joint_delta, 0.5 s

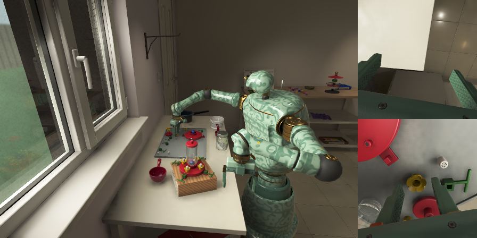R joints 114 55 -114 82 118 -87 94, 590 -404 842, 8 -6 -99, 67 74 0, 45. L joints 100 73 -76 117 132 -127 151, 460 380 934, 6 11 -99, -90 44 0, 110. Torso joints 214. Base. Camera 826 1015 1525, -17 -91 -37, -98 20 -4

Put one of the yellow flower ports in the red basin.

R486498493499485525493500 B500500500
